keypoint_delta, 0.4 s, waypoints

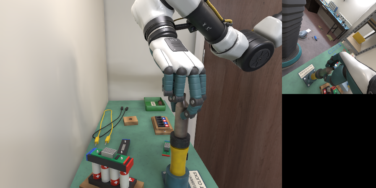R 81 115 310, 0 100 0, 42 0 -91, 22, tips 15 27 125, 24 64 126, 6 65 125, -10 40 66, -21 39 59. Base. Camera 1103, 0 27 96, 100 -1 0

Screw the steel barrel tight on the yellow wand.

R500500501519501484481501516t503528489i498485495m499486494r500500496l501500497 B500500500
